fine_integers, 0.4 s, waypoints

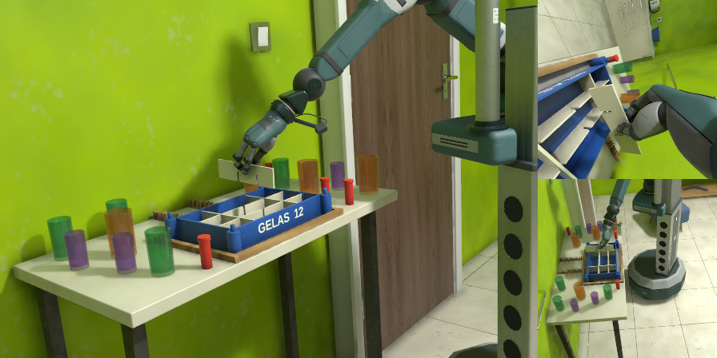R 108 701 146, 44 33 -83, -52 85 6, 0, tips 15 39 124, 21 54 126, 4 55 125. Base. Camera -1151 1053 411, 93 -30 -22, -32 -94 -8
10763,70086,14602,-6813,24913,2844,0,1505,3940,12440,2070,5377,12563,441,5454,12510,0,0,0

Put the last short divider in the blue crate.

10206,69832,11159,-6896,24973,2812,0,1623,4901,12138,2026,4726,12332,450,5225,12392,-1,0,2
